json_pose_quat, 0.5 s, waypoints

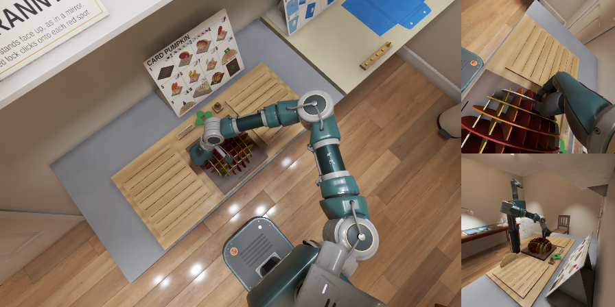R 522 -66 110, -2 -24 -97, 11 96 -24, 0, tips 15 37 125, 17 53 126, 7 44 67, -10 42 60, -22 40 54. Base. Camera 274 37 1082, 20 -19 -96, -65 -76 1
{"arm": {"position": [0.522, -0.066, 0.110], "rotation": [0.006, -0.057, -0.991, 0.120], "gripper": 0.000, "thumb": [0.015, 0.037, 0.125], "index": [0.017, 0.053, 0.126], "middle": [0.007, 0.044, 0.067], "ring": [-0.010, 0.042, 0.060], "little": [-0.022, 0.040, 0.054]}, "base": [0.000, 0.000, 0.000]}

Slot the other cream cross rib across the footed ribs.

{"arm": {"position": [0.521, -0.066, 0.110], "gripper": 0.006, "thumb": [0.015, 0.032, 0.125], "index": [0.016, 0.062, 0.126], "middle": [0.007, 0.044, 0.072], "ring": [-0.010, 0.042, 0.062], "little": [-0.021, 0.039, 0.057]}}
